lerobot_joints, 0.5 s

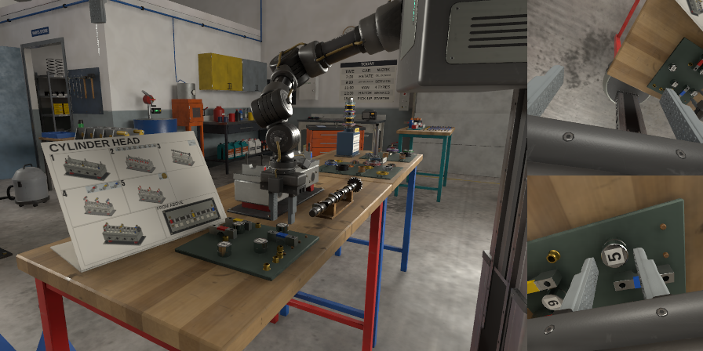R joints 75 20 -118 108 -63 -23 103, 390 -157 48, 0 0 -100, -95 30 0, 42. L joints 131 23 -131 82 -74 40 141, 582 286 470, 0 0 -100, 0 -100 0, 110. Torso joints 931. Base. Camera 197 679 343, 27 -94 -21, -96 -28 0
{"right_j1.pos": 75.0, "right_j2.pos": 20.3, "right_j3.pos": -117.5, "right_j4.pos": 108.2, "right_j5.pos": -62.5, "right_j6.pos": -23.3, "right_j7.pos": 103.0, "right_grip.pos": 38, "left_j1.pos": 131.1, "left_j2.pos": 23.0, "left_j3.pos": -130.6, "left_j4.pos": 81.7, "left_j5.pos": -74.4, "left_j6.pos": 39.9, "left_j7.pos": 140.6, "left_grip.pos": 100, "t1.pos": 930.6, "forward.pos": 0.0, "left.pos": 0.0, "turn_left.pos": 0.0}

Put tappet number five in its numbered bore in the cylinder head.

{"right_j1.pos": 73.1, "right_j2.pos": 20.2, "right_j3.pos": -117.9, "right_j4.pos": 105.8, "right_j5.pos": -61.0, "right_j6.pos": -24.2, "right_j7.pos": 100.8, "right_grip.pos": 38, "left_j1.pos": 131.1, "left_j2.pos": 23.0, "left_j3.pos": -130.6, "left_j4.pos": 81.7, "left_j5.pos": -74.4, "left_j6.pos": 39.9, "left_j7.pos": 140.6, "left_grip.pos": 100, "t1.pos": 930.6, "forward.pos": 0.0, "left.pos": 0.0, "turn_left.pos": 0.0}
